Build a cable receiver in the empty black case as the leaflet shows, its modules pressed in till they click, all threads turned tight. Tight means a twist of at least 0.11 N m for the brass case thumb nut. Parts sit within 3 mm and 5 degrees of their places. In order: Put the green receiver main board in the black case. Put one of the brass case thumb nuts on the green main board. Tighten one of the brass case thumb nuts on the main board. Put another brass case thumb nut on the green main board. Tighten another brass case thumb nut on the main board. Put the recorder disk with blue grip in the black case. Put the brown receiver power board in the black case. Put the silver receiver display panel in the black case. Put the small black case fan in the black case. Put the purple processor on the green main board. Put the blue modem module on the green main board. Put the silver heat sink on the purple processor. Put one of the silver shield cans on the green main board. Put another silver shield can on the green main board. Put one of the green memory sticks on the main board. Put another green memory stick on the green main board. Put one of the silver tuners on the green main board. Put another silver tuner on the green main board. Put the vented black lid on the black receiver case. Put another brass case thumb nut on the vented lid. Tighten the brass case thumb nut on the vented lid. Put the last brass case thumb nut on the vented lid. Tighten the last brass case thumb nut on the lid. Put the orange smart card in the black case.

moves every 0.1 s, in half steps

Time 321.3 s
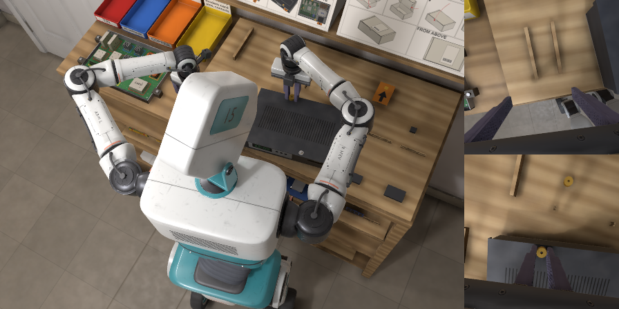C563 R519842475500600500589500454021e557770410 L439837467500600500585500448128e370757440

R500500500500608500505
R500500500500608500500
R500500500500606500500
R500500500500606500500
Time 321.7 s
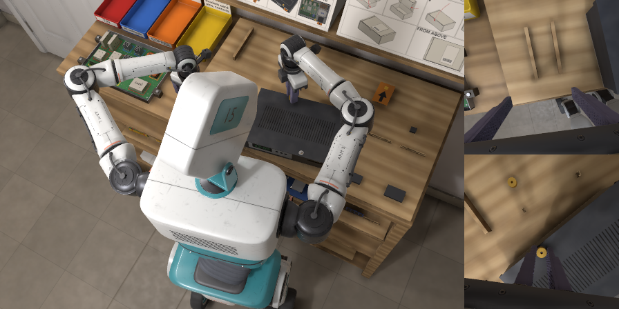C563 R519842475500600500526500403021e557770410 L439837467500600500585500448128e370757440

R500500500502608499500
R500500500502608499500
R500500500500606500500
R500500500500598500510
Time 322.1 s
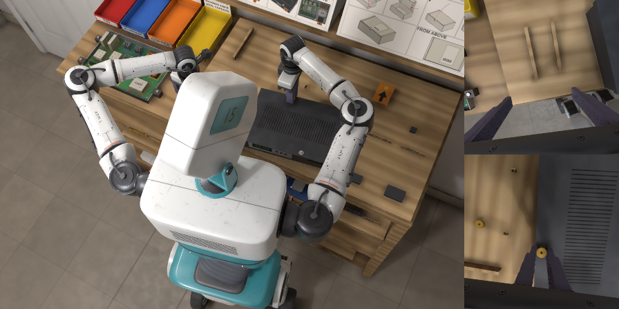C563 R519842475501600500448500415021e557769410 L439837467500600500585500448128e370757440

R500500500500562500506e501490497
hold
hold
R500500500500492500500
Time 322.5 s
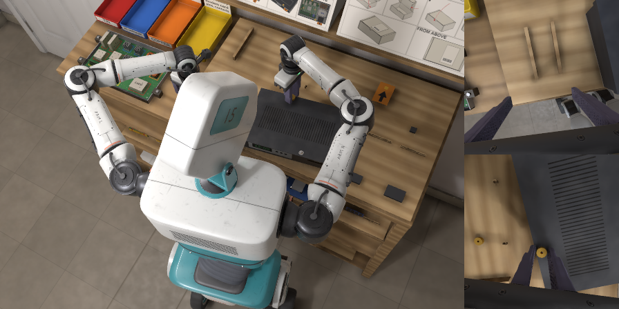C563 R519842475500600500434500425027e557768410 L439837467500600500585500448128e370757440

R500498500500454500500
R500498500500414500500
R500500500500396500500
R500500500500392500500
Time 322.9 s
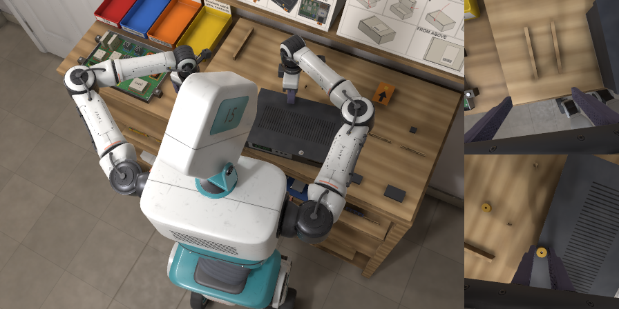C563 R519842475500600500492500400027e557769410 L439837467500600500585500448128e370757440

R500500500500392500500
R500500500500392500500
R500500500499392498500
R500500500499394498500
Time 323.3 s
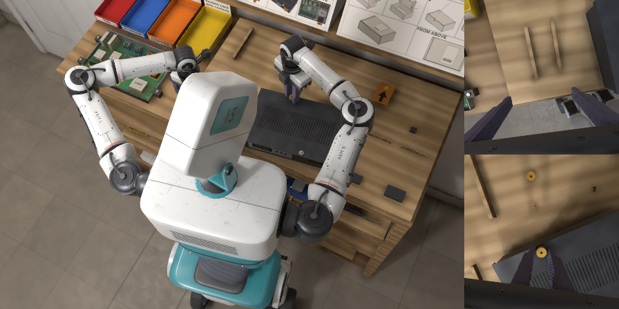C563 R519842475501600500568499427027e557770410 L439837467500600500585500448128e370757440

R500500500500394500500
R500500500500392500500
R500500500500392500500
R500500500498392501500
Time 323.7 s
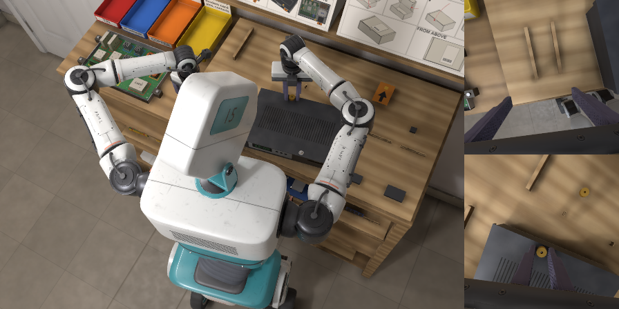C563 R519842475501600500600499501027e557770410 L439837467500600500585500448128e370757440

R500500500498392501500
R500500500500392500500
R500500500500394500500
R500500500500394500500
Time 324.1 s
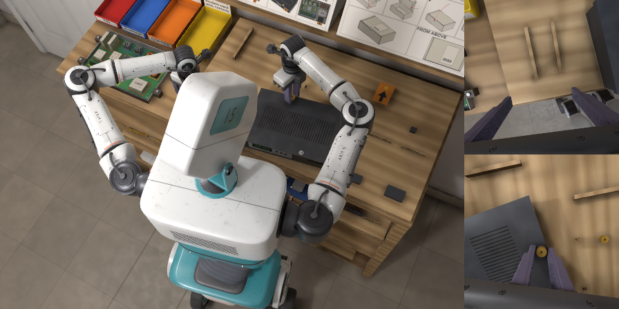C563 R519842475500600500567500574027e557771410 L439837467500600500585500448128e370757440

R500500500500392500500
R501500502500392500500
R500500500500392500500
R500500500500392500500
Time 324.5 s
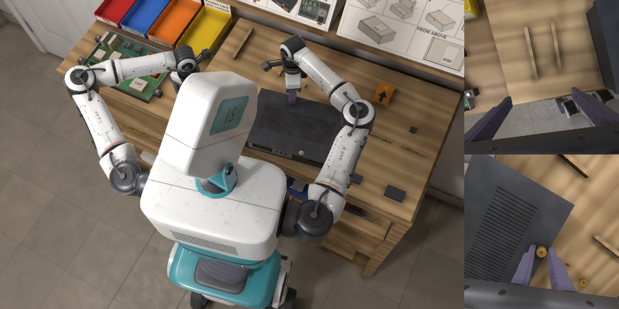C563 R519842475500600500490500600027e558772410 L439837467500600500585500448128e370757440

R500500500499394498500
R500500500499394498500
R500500500498392501500
R500500500498392501500
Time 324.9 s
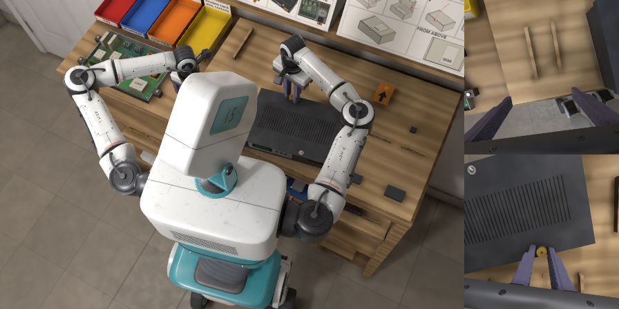C563 R519842475500600500420500560027e557772410 L439837467500600500585500448128e370757440

R500500500500392500500
R500500500500392500500
R500500500500394500500
R500500500500400500495
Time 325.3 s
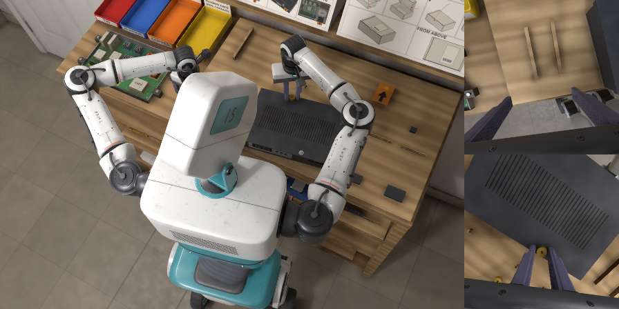C563 R519842475500600500401500483027e557772410 L439837467500600500585500448128e370757440

R500502500500438500500
R500502500499480498500
R500502500499498498495
hold
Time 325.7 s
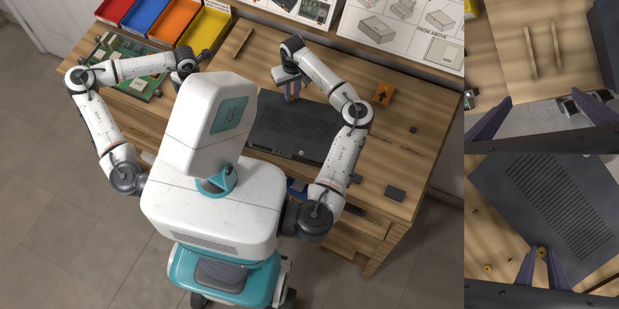C563 R519842475500600500406500465021e557773410 L439837467500600500585500448128e370757440

R500502500500500500495
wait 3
R500502500502546499500e502494499
R500502500502592499500
R500502500500606500500
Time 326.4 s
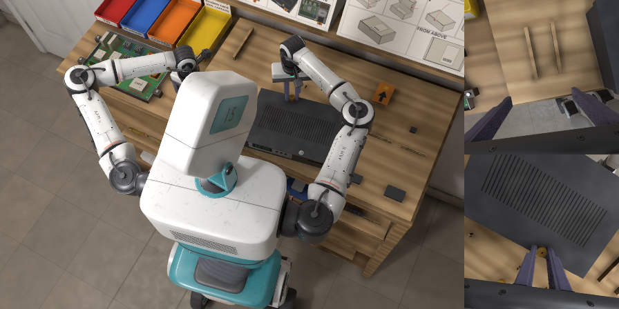C563 R519842475501600500400501510021e557772410 L439837467500600500585500448128e370757441

R500502500500606500500
R500502500501606502500
R500502500501608502500
R500502500500608500500
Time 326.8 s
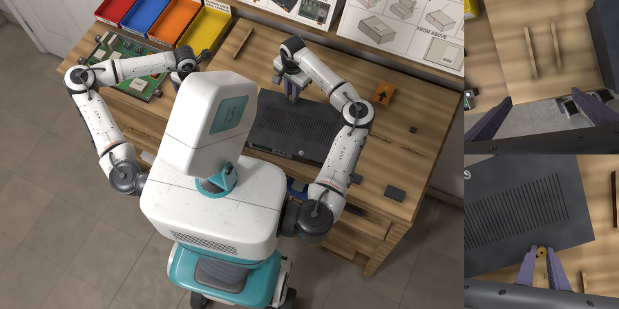C563 R519842475500600500439500580021e557772410 L439837467500600500585500448128e370757441

R500502500500606500500
R500502500500606500500
R500500500500608500500
R500500500500608500500
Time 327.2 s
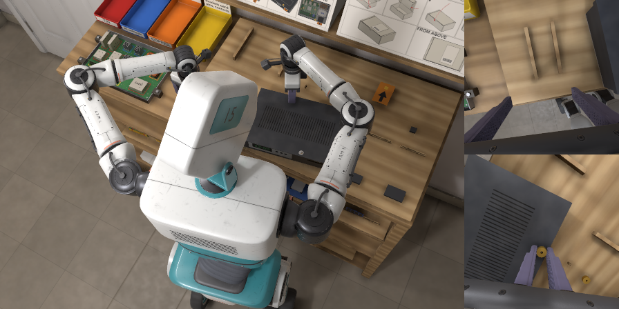C563 R519842475500600500517500599021e557772410 L439837467500600500585500448128e370757441

R500500500500606500505e502492499 Le500502500
R500500500502606499500
R500500500502606499500
R500500500500608500500
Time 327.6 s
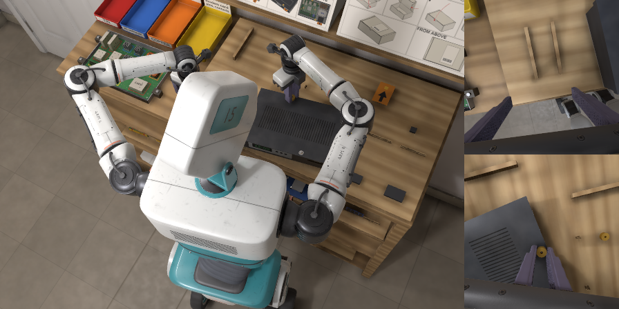C563 R519842475500600500584500555021e557771410 L439837467500600500585500448128e370757441

R500500500500608500500
R500500500502606499500
R500500500502606499500
R501500502500608500500
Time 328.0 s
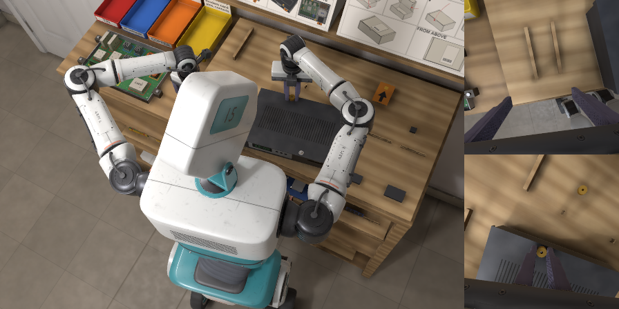C563 R519842475500600500597500476021e557771410 L439837467500600500585500448128e370757441

R501500502500608500500
R501500502502606499500
R500500500502606499500
R500500500500608500500
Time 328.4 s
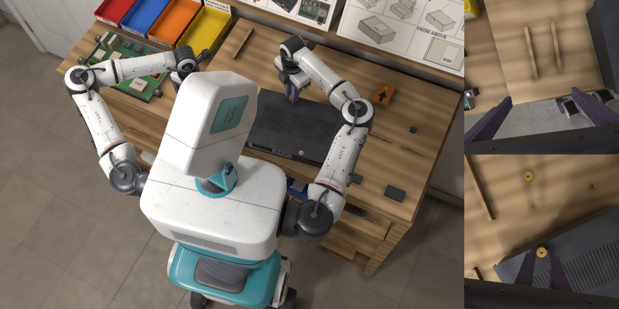C563 R519842475500600500548500412021e557770410 L439837467500600500585500448128e370757441

R500500500500608500500
R501500502502606499500e498492501
R500500500502606499500
R500500500500608500500
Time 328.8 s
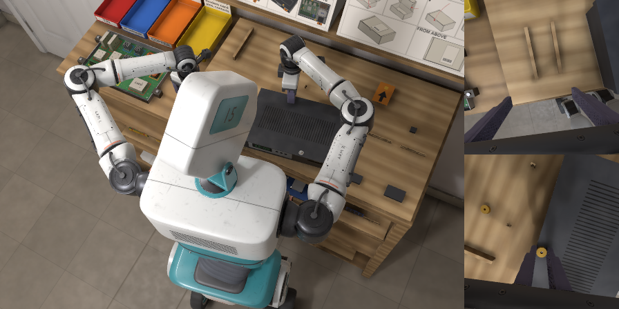C563 R519842475501600500469500405022e557769410 L439837467500600500585500448128e370757441

R500500500500600500500
R500500500500562500500
R500500500500522500505
hold
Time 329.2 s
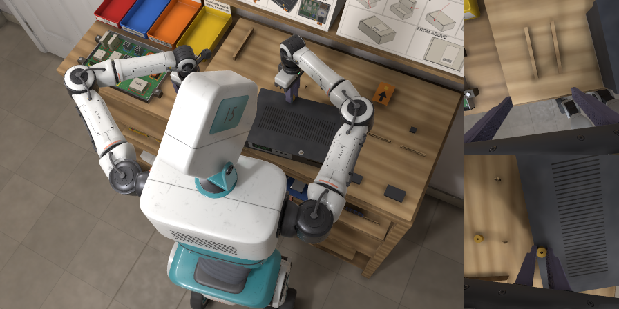C563 R519842475501600500436500423020e557769410 L439837467500600500585500448128e370757441

hold
hold
hold
R500500500500500500505
hold
hold
R500500500500500500510
R500500500500500500507
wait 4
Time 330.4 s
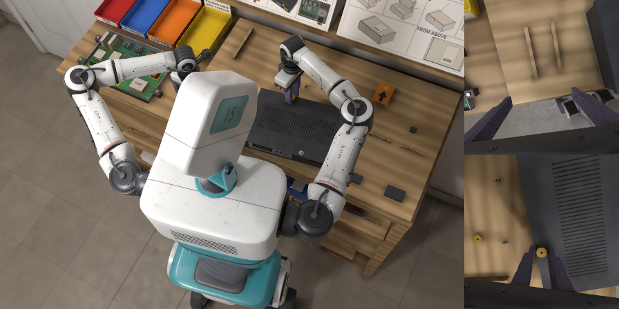C563 R519842475501600500436500423027e557769410 L439837467500600500585500448128e370757441

R500500500500476500500
R500498500500432500500
R500498500500402500500
R500500500500394500500
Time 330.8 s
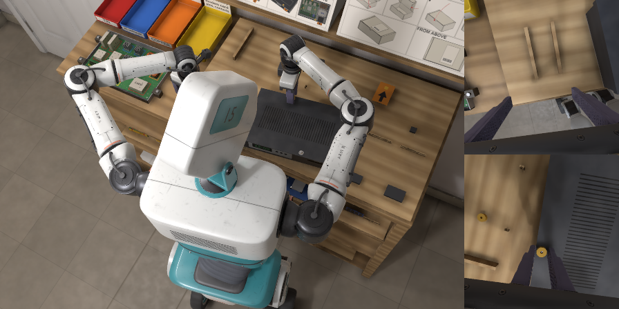C563 R519842475501600500476500403027e557769410 L439837467500600500585500448128e370757441

R500500500500394500500
R500500500500394500500
R502500499500394500500
R502500499500394500500
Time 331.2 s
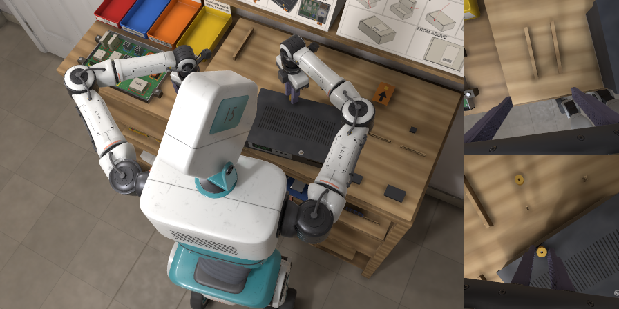C563 R519842475500600500554500416027e557770410 L439837467500600500585500448128e370757441

R500500500500392500500
R500500500499392498500
R500500500499394498500
R498500501498394501500
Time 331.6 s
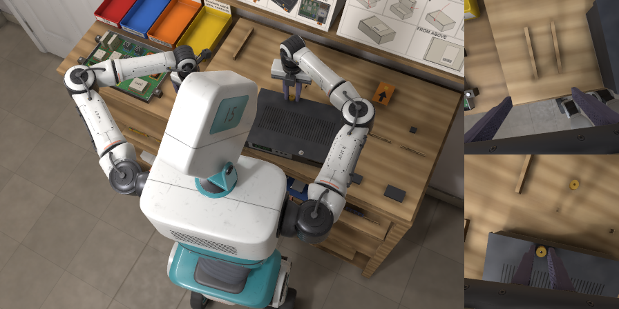C563 R519842475501600500598499483027e557770410 L439837467500600500585500448128e370757441

R500500500498394501500
R500500500500394500500
R501500502500392500500
R501500502500392500500
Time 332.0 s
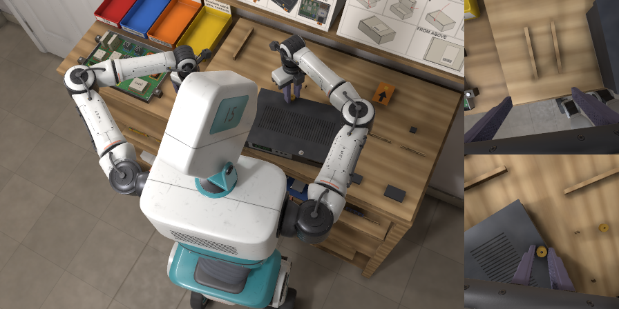C563 R519842475501600500580500560027e557771410 L439837467500600500585500448128e370757441

R500500500500394500500
R500500500500394500500
R500500500498394501500
R500500500498394501500
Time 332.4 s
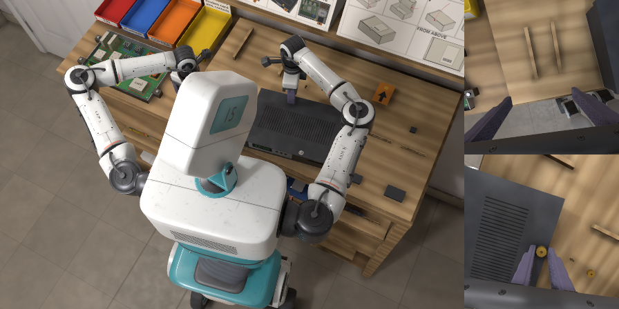C563 R519842475500600500510500599027e557772410 L439837467500600500585500448128e370757441

R500500500500392500500
R500500500500392500500
R500500500500394500500
R500500500500394500500
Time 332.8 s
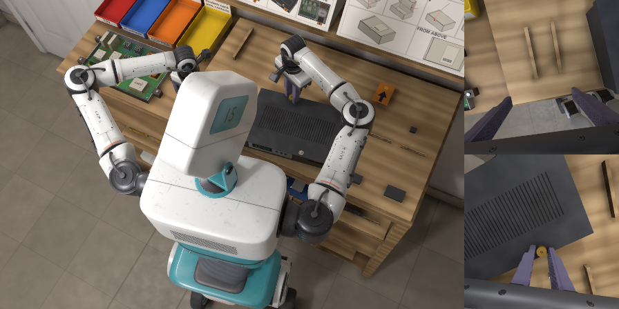C563 R519842475500600500434500575027e558772410 L439837467500600500585500448128e370757441

R500500500499394498500
R500500500499394498500
R500500500500392500500
R500500500500392500500
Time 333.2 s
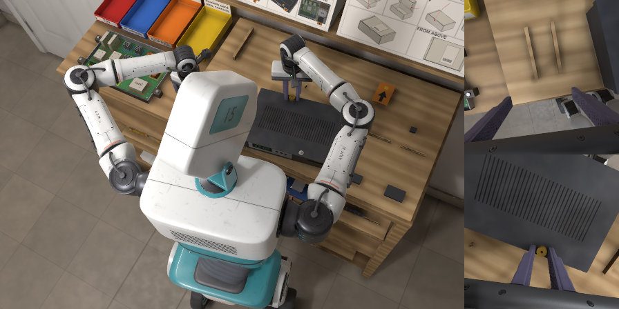C563 R519842475500600500400500503027e557772410 L439837467500600500585500448128e370757441

R500502500500418500495
R500502500500462500500
R500502500
hold
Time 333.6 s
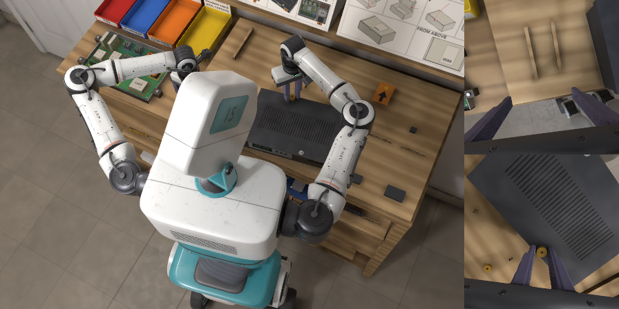C563 R519842475500600500406500466027e557773410 L439837467500600500585500448128e370757441

hold
R500500500500500500495
hold
R502500499500500500495
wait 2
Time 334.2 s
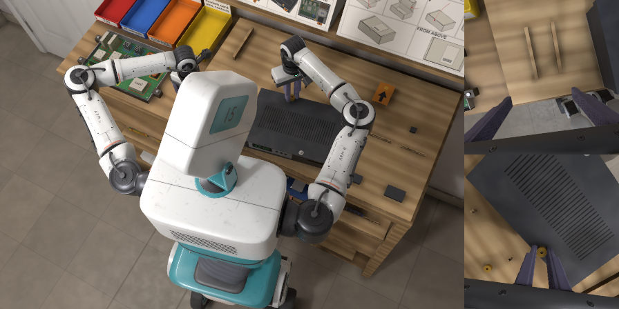C563 R519842475500600500406500466021e558773410 L439837467500600500585500448128e370757441

R500500500500542500500
R500500500500586500500
R500500500500600500505
R501500502500602500500e498492501 Le500502500
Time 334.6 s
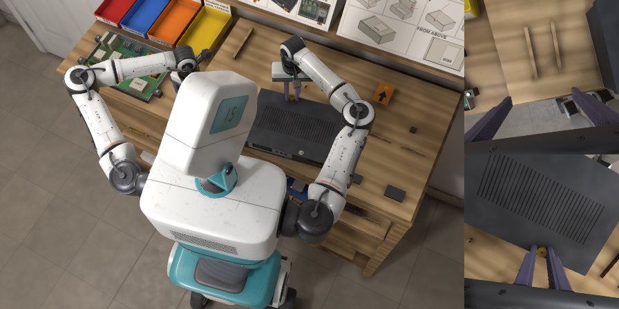C563 R519842475500600500401500516022e558773410 L439837467500600500585500448128e370757441

R500500500500602500500
R500500500500602500500
R500500500500602500500
R500500500500602500500
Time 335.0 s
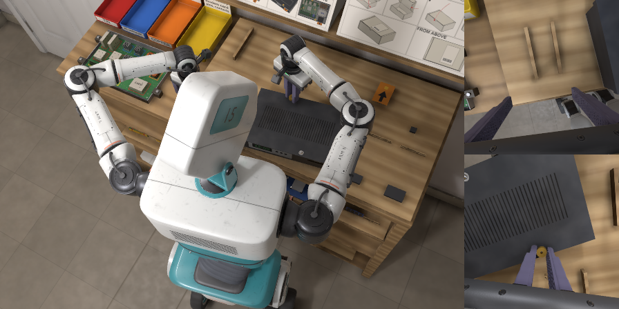C563 R519842475500600500441500581022e557772410 L439837467500600500585500448128e370757441

R500500500500602500500
R500500500500602500505
R500500500500602500505
R500500500500600500505
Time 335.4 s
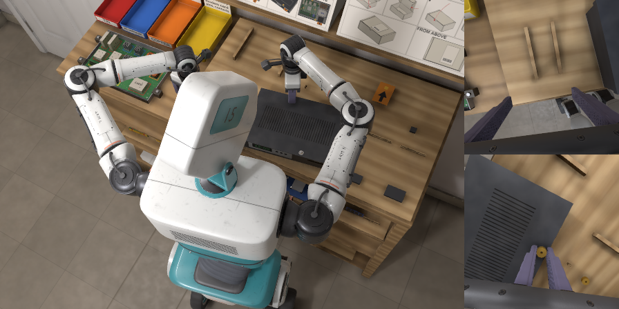C563 R519842475500600500514500599022e557771410 L439837467500600500585500448128e370757441

R500500500502602499500
R500500500502602499505
R500500500500602500505
R500502500500602500505
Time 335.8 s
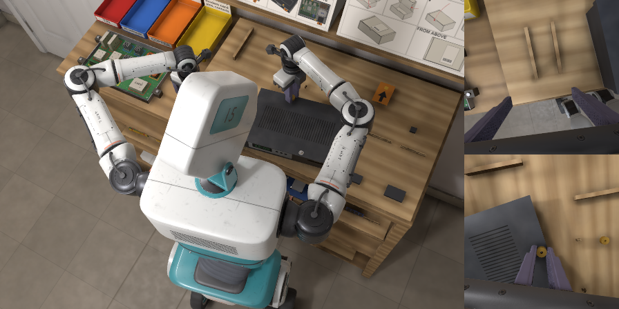C563 R519842475500600500579500561022e557771410 L439837467500600500585500448128e370757441

R500502500502602499500
R500502500502594499505
R500500500501558502505
R500500500500520500505
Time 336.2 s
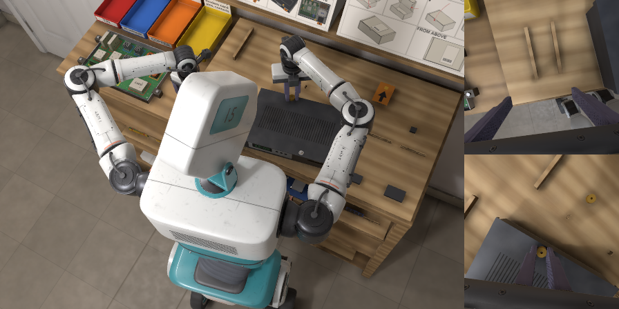C563 R519843475500600500600500502020e557771410 L439837467500600500585500448128e370757441

R501500502500504500505
hold
R501500502500502500505
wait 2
R501500502500502500510
R501500502500500500506
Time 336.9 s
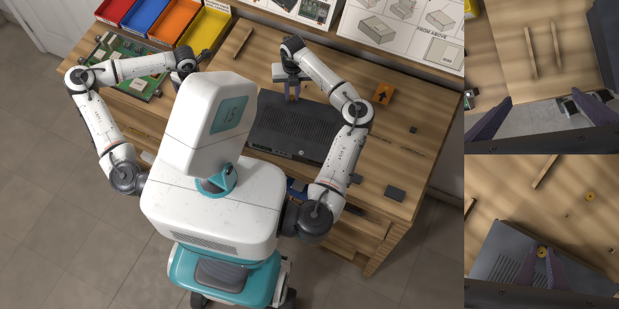C563 R519843475500600500600500500020e557771410 L439837467500600500585500448128e370757441

hold
hold
hold
hold
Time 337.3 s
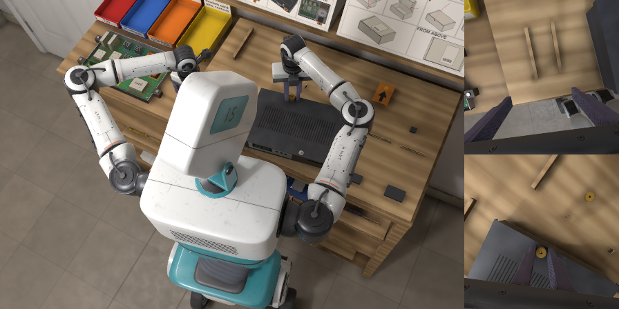C563 R519843475500600500600500500026e557771410 L439837467500600500585500448128e370757441

R499494498
R499486498
R498482497504500499500
R491484489512498500500e528484484
